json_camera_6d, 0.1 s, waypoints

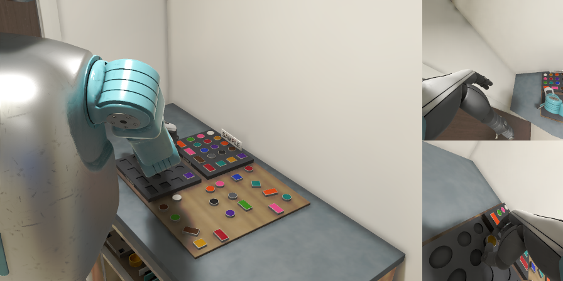R -138 41 1489, 6 89 46, 65 -38 66, 11, tips 18 28 107, 18 64 108, 6 45 63. L -321 -410 1127, -3 86 51, -10 50 -86, 96, tips 15 12 123, 21 -106 124, 4 -106 125. Base. Camera 830, 3 -86 -51
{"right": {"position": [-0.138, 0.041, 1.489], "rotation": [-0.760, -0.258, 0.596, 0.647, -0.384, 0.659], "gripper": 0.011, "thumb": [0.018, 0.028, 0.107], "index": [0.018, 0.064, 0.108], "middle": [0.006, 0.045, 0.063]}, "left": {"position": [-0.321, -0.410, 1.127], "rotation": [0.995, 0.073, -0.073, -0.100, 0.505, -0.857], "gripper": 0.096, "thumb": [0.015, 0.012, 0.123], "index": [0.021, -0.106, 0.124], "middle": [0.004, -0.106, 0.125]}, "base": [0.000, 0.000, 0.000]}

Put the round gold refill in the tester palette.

{"right": {"position": [-0.139, 0.047, 1.491], "rotation": [-0.764, -0.255, 0.592, 0.642, -0.386, 0.662], "gripper": 0.000, "thumb": [0.018, 0.033, 0.104], "index": [0.019, 0.058, 0.105], "middle": [0.006, 0.045, 0.063]}, "left": {"position": [-0.321, -0.409, 1.127], "rotation": [0.995, 0.073, -0.072, -0.099, 0.506, -0.857], "gripper": 0.096, "thumb": [0.015, 0.012, 0.123], "index": [0.021, -0.106, 0.124], "middle": [0.004, -0.106, 0.125]}, "base": [0.000, 0.000, 0.001]}
